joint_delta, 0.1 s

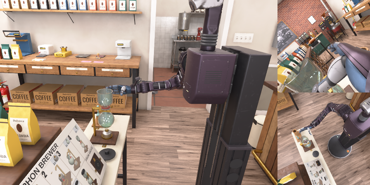R joints -17 50 -1 119 -16 -16 148, 480 -265 289, 70 70 -13, 71 -70 1, 81, tips 12 -28 92, 18 107 92, 4 107 93, -11 108 90, -25 103 72. Torso joints 744. Base. Camera 371 795 706, -4 -93 -37, -100 4 2

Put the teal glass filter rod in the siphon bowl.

R530617440505569432479500t500502502i500499501m500500501r500498501l501499501 T499 B500500500
